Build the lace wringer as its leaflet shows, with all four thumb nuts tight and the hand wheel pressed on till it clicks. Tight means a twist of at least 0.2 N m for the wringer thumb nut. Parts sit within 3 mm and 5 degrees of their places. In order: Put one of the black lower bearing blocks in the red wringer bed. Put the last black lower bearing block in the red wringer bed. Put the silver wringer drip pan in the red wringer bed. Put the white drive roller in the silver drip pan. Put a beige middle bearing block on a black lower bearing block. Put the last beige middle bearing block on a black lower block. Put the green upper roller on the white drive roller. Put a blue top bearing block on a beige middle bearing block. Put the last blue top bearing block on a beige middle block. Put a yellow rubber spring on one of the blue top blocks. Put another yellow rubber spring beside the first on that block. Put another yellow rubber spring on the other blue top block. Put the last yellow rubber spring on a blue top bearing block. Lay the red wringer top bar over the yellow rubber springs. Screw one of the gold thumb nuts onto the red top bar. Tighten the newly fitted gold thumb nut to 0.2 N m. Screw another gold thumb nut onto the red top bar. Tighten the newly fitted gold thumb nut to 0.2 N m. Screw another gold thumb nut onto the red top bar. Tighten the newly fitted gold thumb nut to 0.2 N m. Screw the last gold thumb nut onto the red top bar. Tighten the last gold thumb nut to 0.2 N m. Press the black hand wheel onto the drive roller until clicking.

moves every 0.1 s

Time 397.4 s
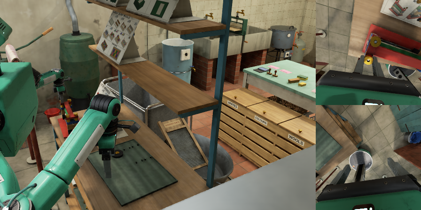C526 R460655454500600500506500400110e416640381 L324735746500600500546500411024e300670656

L500499500500551500500
L500499500499551500500
L500499499499551500500
L500499499500550499500
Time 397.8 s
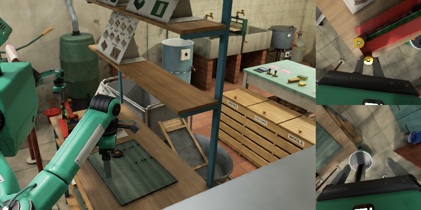C526 R460655454500600500506500400110e416640381 L324735746500600500470500405024e298666657

L500499499500550499500e496489503
L500499498500551500500
L500499498500551500500
L500499498499551500500
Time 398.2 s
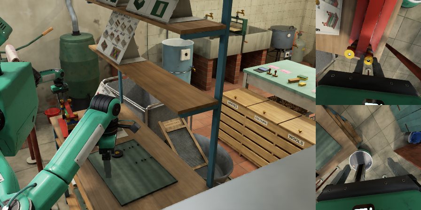C526 R460655454500600500506500400110e416639381 L324735747500600501412500453024e297662659

L500499498499547500500
L499499498499529500500
hold
hold
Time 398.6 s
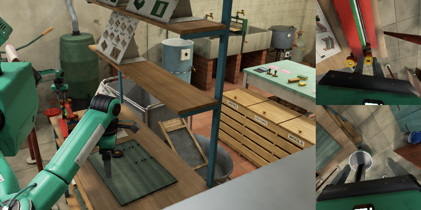C526 R460656454500600500506500400110e416639381 L324735747500600501400500497024e296660659

hold
L499499497500494500515
L499499497500486500511
L499499498499469500500
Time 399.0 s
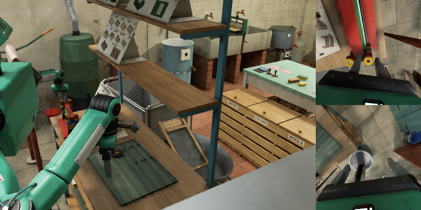C526 R460655454500600500506500400110e416639381 L324735746500600501401500487038e296661659

L499498499499454500500
L499499499500448500500
L499499499500447500500
L500499500500447500500
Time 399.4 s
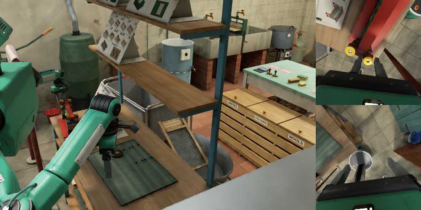C526 R460655454500600500506500400110e416639381 L324735746500600500437500423035e297664658

L499499499500447501500
L499499499500446501500
L499498499500446500500
L499499499500447500500
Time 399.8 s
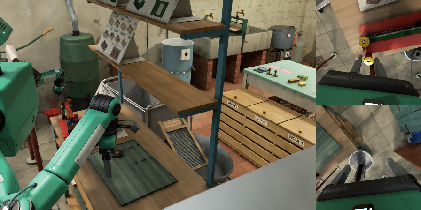C526 R460655454500600500506500400110e416639381 L324735746500600500514500401035e299668657

L499499499500447500500e504506498
L499499499500447501500
L500499499500447501500
L500499499501446500500
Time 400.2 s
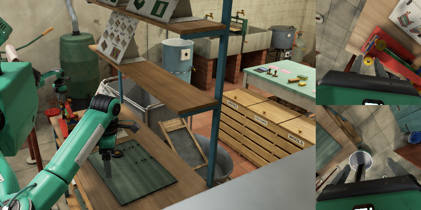C526 R460655454500600500506500400110e416639381 L324735746500600500582500443035e302671656

L499499499501447500500
L499498499500447500500
L499499499500447500500
L499499499500447500500
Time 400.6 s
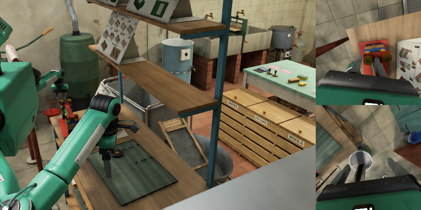C526 R460655454500600500506500400110e416639381 L324735746500600500598500521035e305676655

L500499499500447500500
L500499499500447500500
L499499499500446500500
L499499499500447500500e510508499
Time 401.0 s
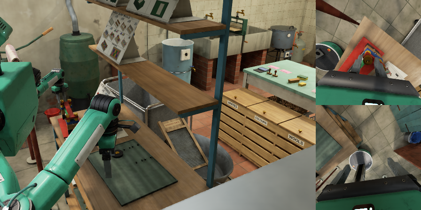C526 R460655454500600500506500400110e416639381 L324735747501600500551500586035e310681654

L499499499500447501500
L499498499500447501500
L499498499501447500500
L499499499501446500500
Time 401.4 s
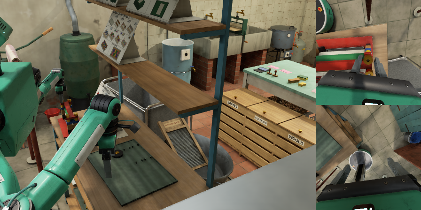C526 R460655454500600500506500400110e416639381 L324735746500600500472500596035e316684653

L499499499500449501500
L500499499500462500500
L500499499500478500465
L499499499500495500500
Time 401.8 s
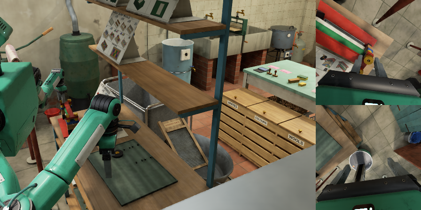C526 R460656454500600500506500400110e416640381 L324735746501600500424501565029e322687653

L498498500500510500500e494496500
L499498499500529500500
L499498499500544500500
L499498499500551500500
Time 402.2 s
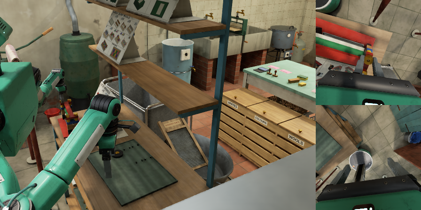C526 R460655454500600500506500400110e416639381 L324735746500600500446500584024e318685653

L499498500500551500500
L499498500500551500500
L499498500500551500500
L498498500500551499500
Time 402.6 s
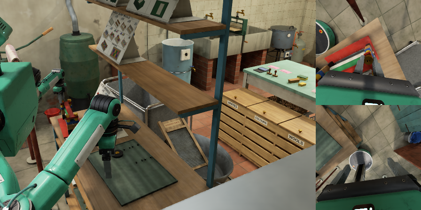C526 R460656454500600500506500400110e416639381 L324735746500600500530500595024e312682654

L498498501500551499500e486488503
L499498501500551500500
L499498501500551500500
L499498501500551500500
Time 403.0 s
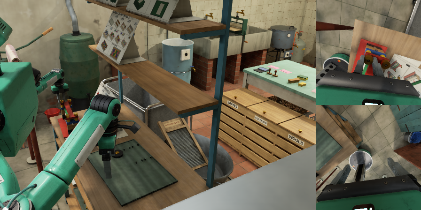C526 R460655454500600500506500400110e416640381 L324735746500600500589500546024e306678654

L499498501500551500500
L499498501500552500500
L499498501500552500500
L499498501500551499500
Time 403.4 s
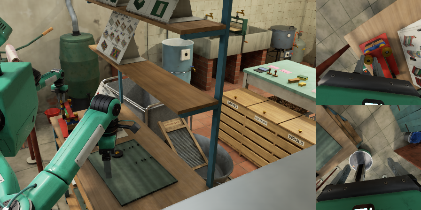C526 R460656454500600500506500400110e416640381 L324735746500600500595500470024e303674655

L500498501500551499500
L500498501500551499500
L500498501500551499500
L500498501500551499500
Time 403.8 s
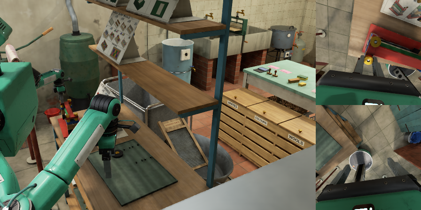C526 R460655454500600500506500400110e416640381 L324735746500600500546500411024e300669656

L500498501500551499500
L501498500500551499500
L501498500500551499500
L501498500500551499500
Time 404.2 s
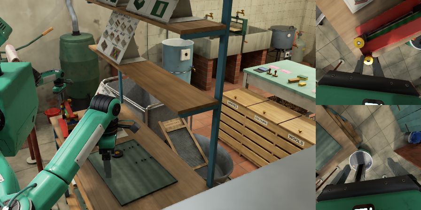C526 R460655454500600500506500400110e416640381 L324735746500600500470500405024e298666657

L500498499499551499500
L500498499499551499500
L500498499499551499500
L500498499500551500500
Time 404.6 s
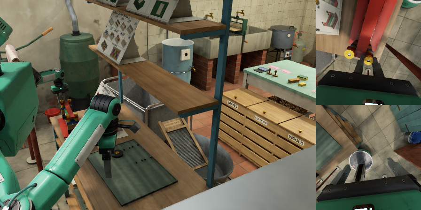C526 R460655454500600500506500400110e416640381 L324735747500600500411500454024e297663659

L500498498500547500500e498491503
L499498498500529500500
L499498498500510500500
hold
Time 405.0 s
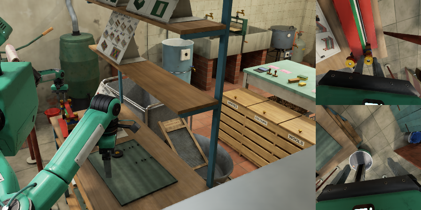C526 R460655454500600500506500400110e416639381 L324735747500600500400500497024e296660659

hold
L499498498500494500514
L499498498500485500511
L499499499500469500500
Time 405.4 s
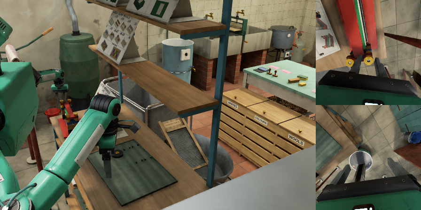C526 R460655454500600500506500400110e416639381 L324735746500600500401500487035e296661659

L499499499500454500500
L499499499500448500500
L498500499500447500500
L499499499500447500500
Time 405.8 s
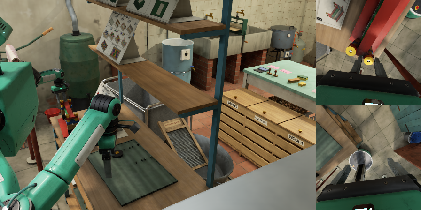C526 R460655454500600500506500400110e416639381 L324735746500600500437500422035e298664658

L499498499500447500500
L500498499500447500500
L499499499500447501500e504505499
L499500499500446501500
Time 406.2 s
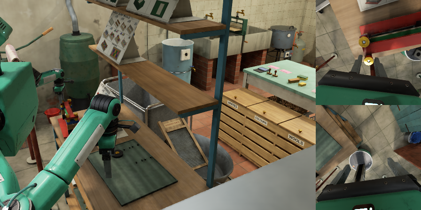C526 R460655454500600500506500400110e416639381 L324735747500600500513500401035e299667657

L499499499500446500500
L499499499500447500500
L499499499500447500500
L499498499500447500500
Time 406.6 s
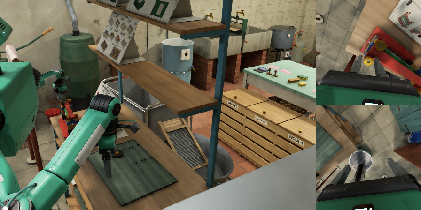C526 R460655454500600500506500400110e416639381 L324735747500600500582500443035e302671656

L499498499500447500500
L499499499500446500500
L499500499500447501500
L499499499500447501500
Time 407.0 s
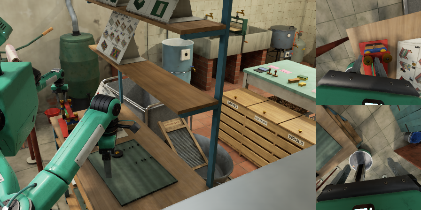C526 R460655454500600500506500400110e416639381 L324735747500600500598500521035e305676655

L500499499500447500500
L500498499501447500500e508509498
L499498499501447500500
L499499499500447500500
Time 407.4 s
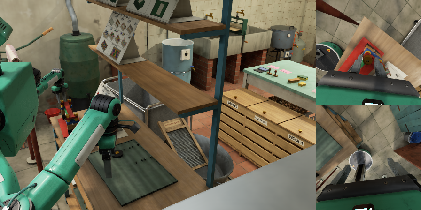C526 R460656454500600500506500400110e416639381 L324735747500600500551500586035e309680654

L499499499500447500500
L499499499500446501500
L499499499500447500500
L499499499500447500500
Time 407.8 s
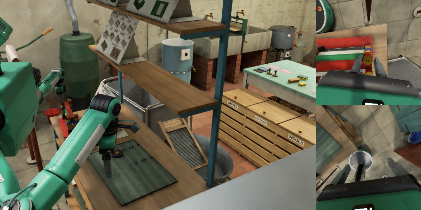C526 R460655454500600500506500400110e416639381 L324735747501600500472500596035e316684654

L499499499500450501500e512505500
L500498500501462501500
L499498499501477500465
L499499499500495500500
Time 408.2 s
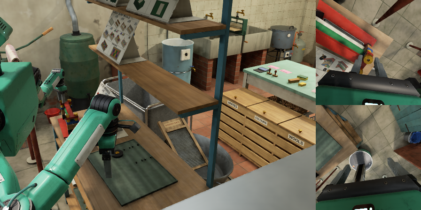C526 R460655454500600500506500400110e416639381 L324735747500600500423500564035e320686653

L499499499500511500500
L499499499500529500500
L499499499500544500500
L498499500500550500500
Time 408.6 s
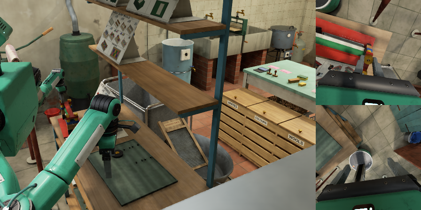C526 R460656454500600500506500400110e416639381 L324735746500600500454500589024e317685653

L498499500500552500500
L498499500500552500500
L498499501500551500500
L498499501500551500500
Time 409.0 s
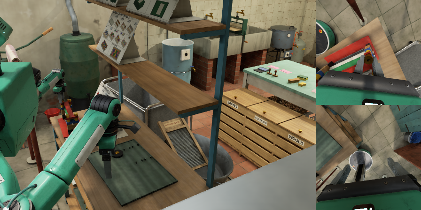C526 R460656454500600500506500400110e416639381 L324735746500600500530500595024e311682654

L498499501500551500500e487487504
L498499502500552500500
L498499502500552500500
L498499502500551500500
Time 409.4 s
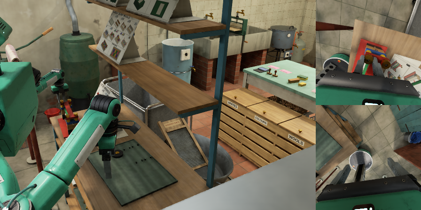C526 R460656454500600500506500400110e416639381 L324735746500600500584500554024e306677654

L499499503500551500500
L499499503500551500500
L499499503500551500500
L499499503500552499500
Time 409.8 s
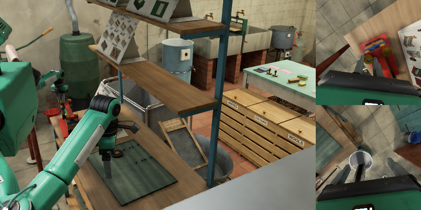C526 R460656454500600500506500400110e416639381 L324735746500600500596500471024e303673656

L500499503500552499500
L500499503501551499500
L500499502501551499500
L501499502500551499500
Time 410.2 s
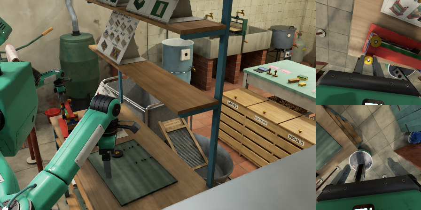C526 R460656454500600500506500400110e416639381 L323735746499600500547500412024e300669657

L501499502500551499500
L501499501500552499500
L501499501500552499500
L501499500500551499500
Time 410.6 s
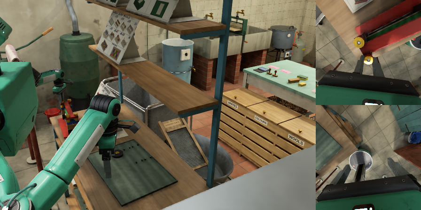C526 R460655454500600500506500400110e416639381 L323735746499600500470500404024e298665658

L501499500499551499500
L501499500499551499500
L501499499500551499500
L500499499500552499500
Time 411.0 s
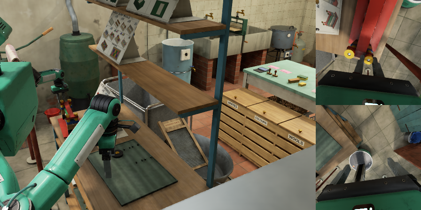C526 R460655454500600500506500400110e416639381 L324735747499600500412500453024e297662659

L500499499499548499500
L500499498499529499500
L499499498500510499500
hold
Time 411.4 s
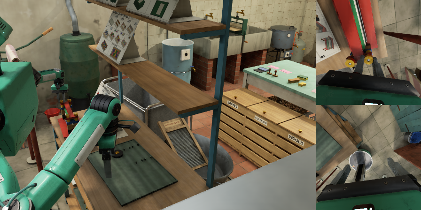C526 R460655454500600500506500400110e416639381 L324735747500600500400500498024e297661659

hold
L499499498500493500514
L499499498500485500511
L499499499500470499500e501501501
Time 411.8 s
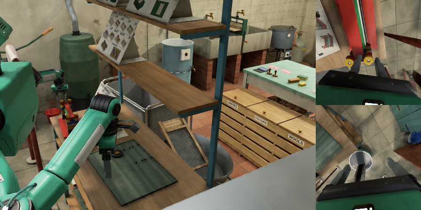C526 R460655454500600500506500400110e416639381 L324735747499600500401499487037e297661659

L499499500500456499500
L499498499500450500500
L500499499500449500500
L499499499500449500500
